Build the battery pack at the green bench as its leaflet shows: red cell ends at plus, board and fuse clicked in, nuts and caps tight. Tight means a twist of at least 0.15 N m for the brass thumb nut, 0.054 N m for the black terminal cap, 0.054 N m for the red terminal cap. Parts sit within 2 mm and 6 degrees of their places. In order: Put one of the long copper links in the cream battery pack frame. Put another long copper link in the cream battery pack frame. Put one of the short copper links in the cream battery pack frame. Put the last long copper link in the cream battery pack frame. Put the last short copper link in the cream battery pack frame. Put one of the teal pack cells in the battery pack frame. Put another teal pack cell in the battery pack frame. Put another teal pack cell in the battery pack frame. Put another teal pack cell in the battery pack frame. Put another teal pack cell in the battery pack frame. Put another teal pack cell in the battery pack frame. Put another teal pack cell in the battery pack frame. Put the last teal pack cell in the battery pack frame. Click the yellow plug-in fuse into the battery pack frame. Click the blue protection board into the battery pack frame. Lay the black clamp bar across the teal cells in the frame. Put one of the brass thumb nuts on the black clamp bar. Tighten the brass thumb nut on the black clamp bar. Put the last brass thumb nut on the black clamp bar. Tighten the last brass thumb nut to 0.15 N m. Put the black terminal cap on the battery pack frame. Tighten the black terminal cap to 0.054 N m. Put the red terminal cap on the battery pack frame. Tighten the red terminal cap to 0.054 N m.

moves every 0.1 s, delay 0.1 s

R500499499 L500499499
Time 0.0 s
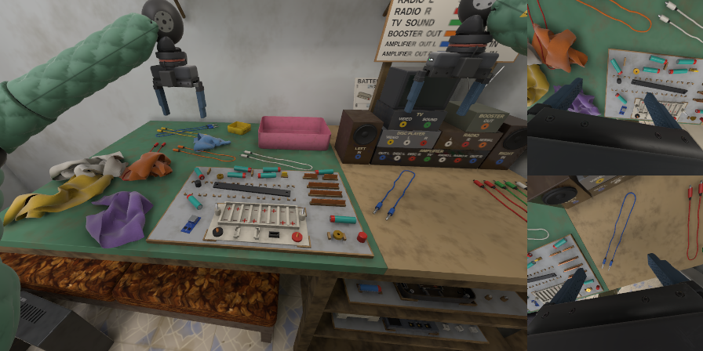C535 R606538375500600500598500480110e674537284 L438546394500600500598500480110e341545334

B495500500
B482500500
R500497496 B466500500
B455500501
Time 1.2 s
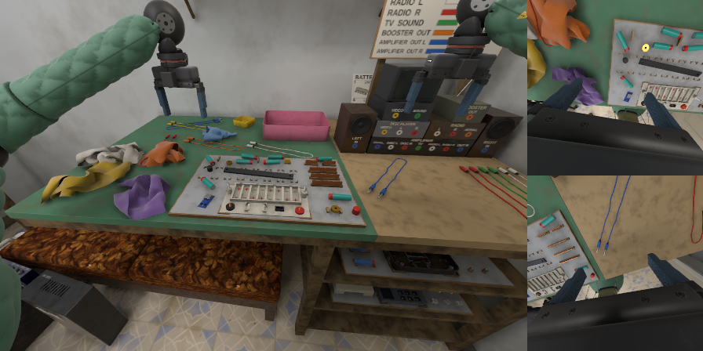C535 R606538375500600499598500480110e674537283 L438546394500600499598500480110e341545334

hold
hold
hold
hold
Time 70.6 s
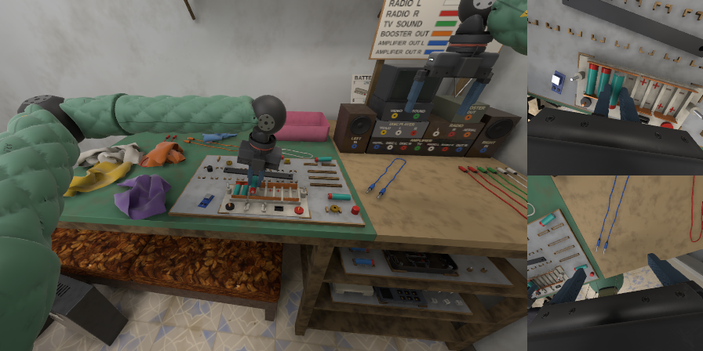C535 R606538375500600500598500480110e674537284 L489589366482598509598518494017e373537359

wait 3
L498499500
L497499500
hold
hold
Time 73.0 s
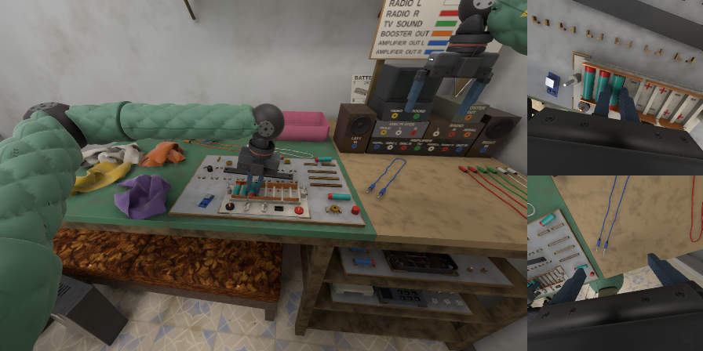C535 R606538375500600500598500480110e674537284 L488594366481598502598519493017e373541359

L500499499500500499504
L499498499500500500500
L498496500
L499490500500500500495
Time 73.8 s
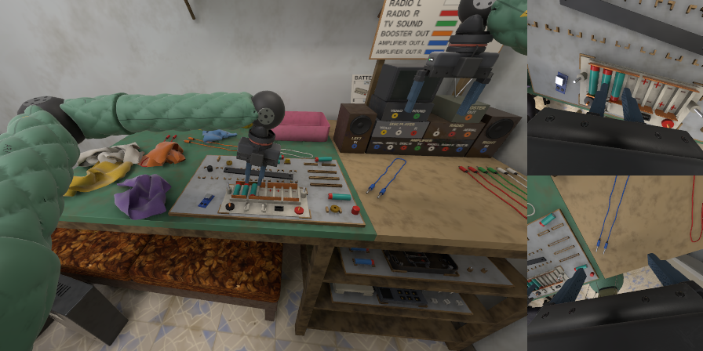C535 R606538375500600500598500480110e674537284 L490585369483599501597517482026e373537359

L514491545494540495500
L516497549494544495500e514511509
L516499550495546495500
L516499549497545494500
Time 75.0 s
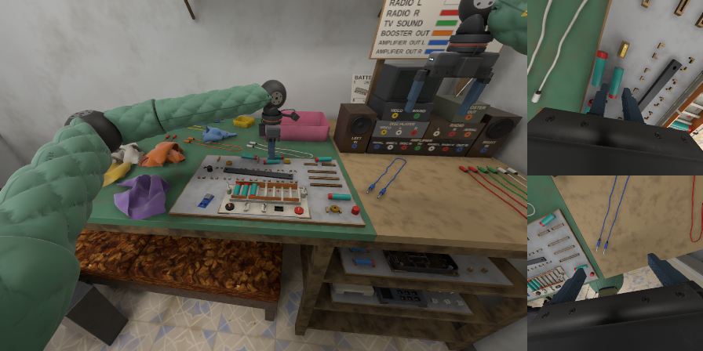C535 R606538375500600500598500480110e674537283 L504591411500600500507500400026e386548366

hold
hold
hold
L500505499500499500500
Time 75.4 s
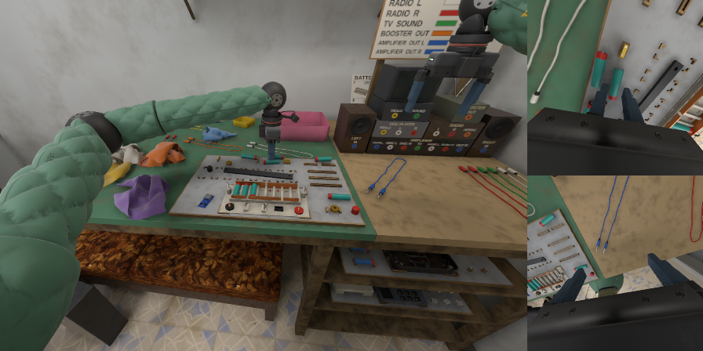C535 R606538375500600500598500480110e674537283 L504591411500600500507500400026e386548366

L500511498
L500512499500499500500
L499509499
L499505499
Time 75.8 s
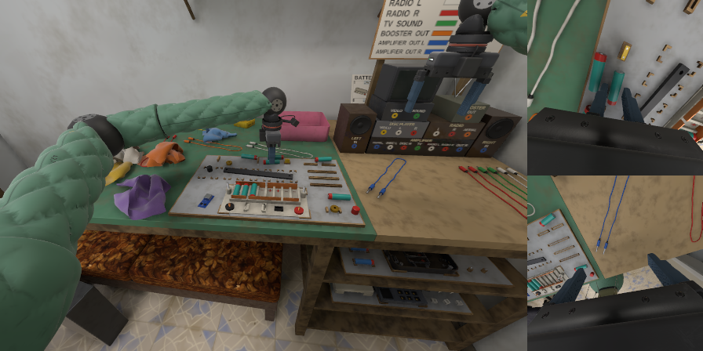C535 R606538375500600500598500480110e674537283 L504596411500600500508500400026e386551366

hold
L499499499
L499499499500500500474
hold
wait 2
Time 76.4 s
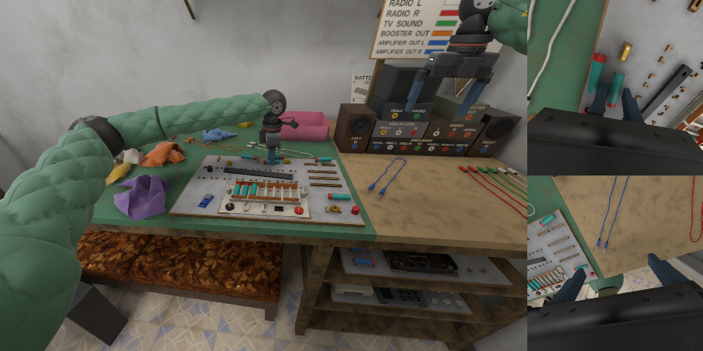C535 R606538375500600500598500480110e674537283 L504597411500600500508500400018e386551366

hold
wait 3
L499489499
L499478498500499500500e506490502
L498464493500495500500
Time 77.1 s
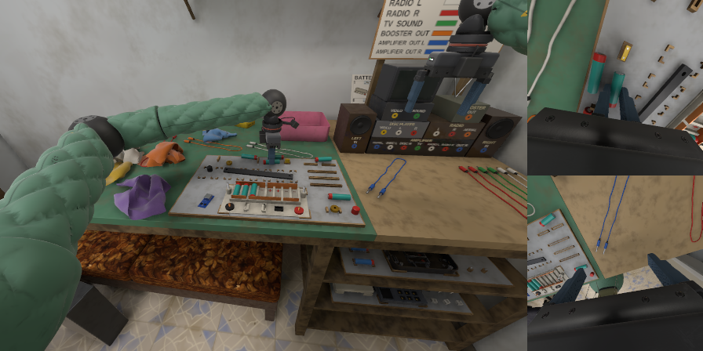C535 R606538375500600500598500480110e674537283 L504595411500600500508500400017e386551366

L496458485501488501500
L493469470502475503500
L491485457504463504500e493489496
L489496451505457504500e491490495
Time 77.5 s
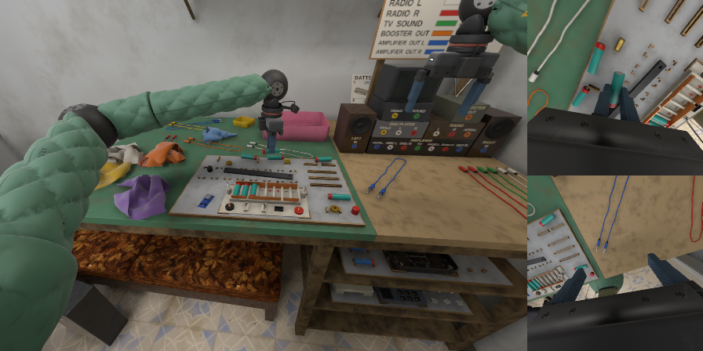C535 R606538375500600500598500480110e674537283 L502581402497600502535503406017e383542364

L489498451505457503500e494492496
L489499449505456503500e493491496
L489499450506457503500
L489501451507458502500
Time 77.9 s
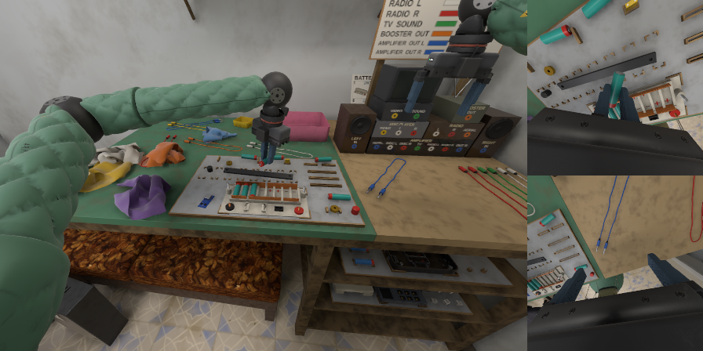C535 R606538375500600500598500480110e674537284 L499581384490599506578512439017e380538362

L490508457507463502500
L492514467506471501500
L496517480503483501500
L498516493
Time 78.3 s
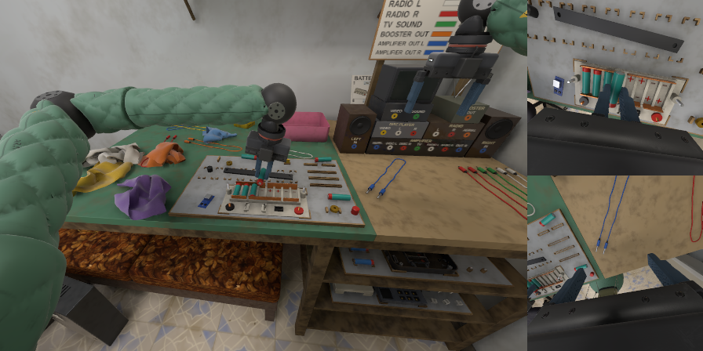C535 R606538375500600500598500480110e674537284 L495585365483598510598518492017e379536362

L499510499
hold
hold
hold
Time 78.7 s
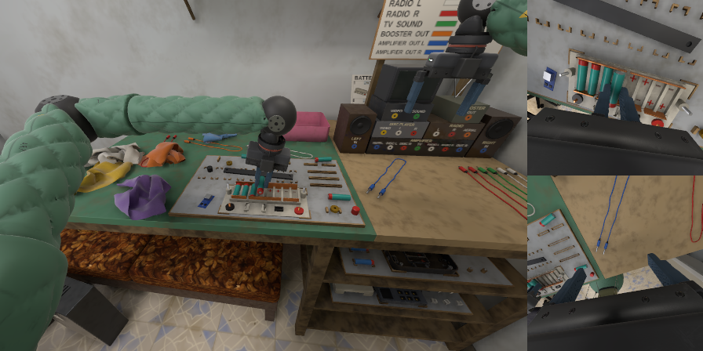C535 R606538375500600500598500480110e674537283 L495589365482598509598519494017e379538362

L499499499
hold
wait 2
L499500499
L500502499
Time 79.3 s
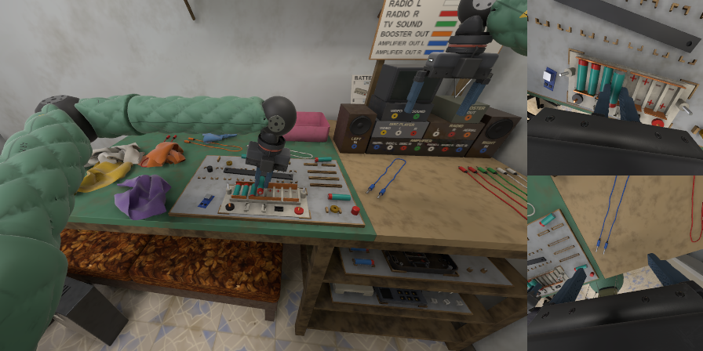C535 R606538375500600500598500480110e674537284 L495589365482598509598519494017e379538362

L500503499
L499502499
L499501498
L499501497
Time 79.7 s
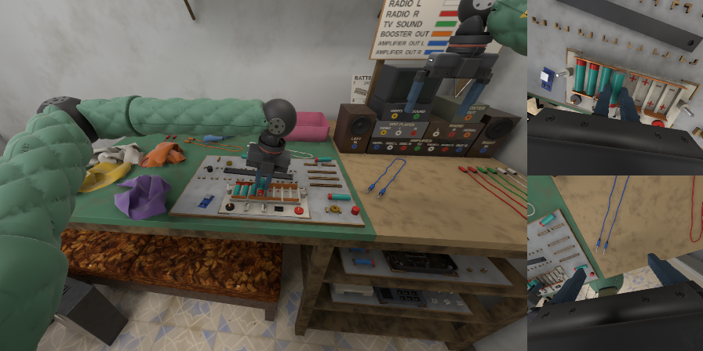C535 R606538375500600500598500480110e674537284 L495590364482598509598519494017e379539362

L499502498497501500500
L499504499495501500500e500504501
L499508500495500500500
L499509500496499500500
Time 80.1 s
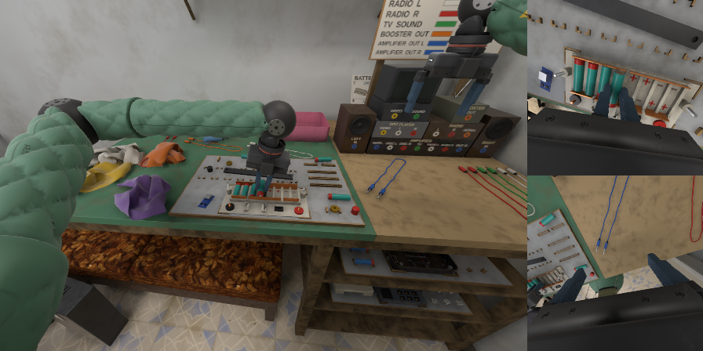C535 R606538375500600500598500480110e674537284 L495592364482598505598518492017e379540362

L499506500
hold
hold
hold
